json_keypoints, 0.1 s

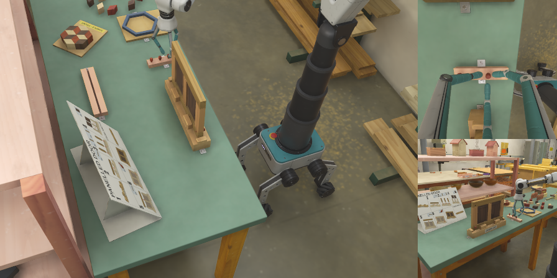R 565 -354 53, 0 1 -100, -86 51 1, 28, tips 0 -20 199, 18 10 199, -17 10 199. Base. Camera 1004 1026 1374, -26 -53 -80, -93 37 6
{"arm": {"points": [565.0, -355.5, 173.1, 585.3, -366.6, 53.0, 544.5, -342.2, 53.2], "thumb": [0.0, -20.0, 199.1], "index": [17.8, 10.1, 199.1], "middle": [-17.3, 10.2, 199.2]}, "base": [0.0, 0.0, 0.000]}

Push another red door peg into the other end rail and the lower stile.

{"arm": {"points": [564.3, -355.6, 162.7, 584.9, -366.9, 42.7, 543.9, -342.4, 42.8], "thumb": [0.0, -20.2, 199.2], "index": [17.9, 10.1, 199.1], "middle": [-17.4, 10.4, 199.2]}, "base": [0.1, -0.1, 0.000]}
